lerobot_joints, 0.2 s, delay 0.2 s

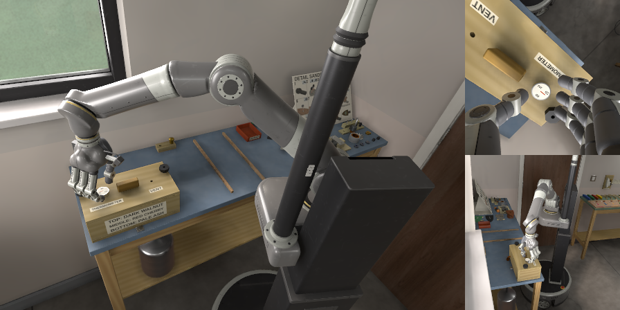R joints -74 47 9 67 -29 78 -89, 194 671 159, 0 0 -100, -87 50 0, 47, tips 0 -36 176, 30 34 178, 0 34 178, -30 34 178. Torso joints 820. Base. Camera -500 416 866, 75 -17 -63, -13 -99 11
{"j1.pos": -73.6, "j2.pos": 47.2, "j3.pos": 9.0, "j4.pos": 67.2, "j5.pos": -29.1, "j6.pos": 78.2, "j7.pos": -89.5, "grip.pos": 31, "thumb_x.pos": 0.0, "thumb_y.pos": -36.4, "thumb_z.pos": 176.1, "index_x.pos": 30.3, "index_y.pos": 34.0, "index_z.pos": 178.0, "middle_x.pos": 0.0, "middle_y.pos": 34.0, "middle_z.pos": 178.4, "ring_x.pos": -30.3, "ring_y.pos": 33.7, "ring_z.pos": 177.9, "t1.pos": 819.9, "forward.pos": 0.0, "left.pos": 0.0, "turn_left.pos": 0.0}

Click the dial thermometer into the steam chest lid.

{"j1.pos": -73.6, "j2.pos": 47.2, "j3.pos": 9.0, "j4.pos": 67.2, "j5.pos": -29.1, "j6.pos": 78.2, "j7.pos": -89.5, "grip.pos": 10, "thumb_x.pos": 0.0, "thumb_y.pos": -21.6, "thumb_z.pos": 176.2, "index_x.pos": 30.3, "index_y.pos": 20.1, "index_z.pos": 178.1, "middle_x.pos": 0.0, "middle_y.pos": 17.8, "middle_z.pos": 178.5, "ring_x.pos": -30.3, "ring_y.pos": 20.0, "ring_z.pos": 177.9, "t1.pos": 819.9, "forward.pos": -0.1, "left.pos": 0.0, "turn_left.pos": 0.0}
